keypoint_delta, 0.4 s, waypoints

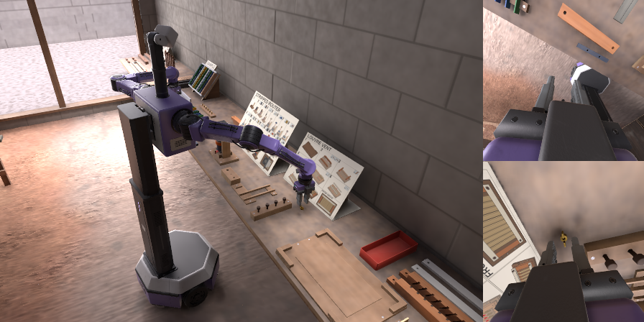R 298 1084 1363, 0 100 0, -92 0 -40, 31. L -451 878 2166, 0 100 1, 71 0 -71, 34. Base. Camera 1131, 0 52 85, 100 1 0

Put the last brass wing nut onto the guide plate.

R499533500501500500501500500 L500500500 B500500500
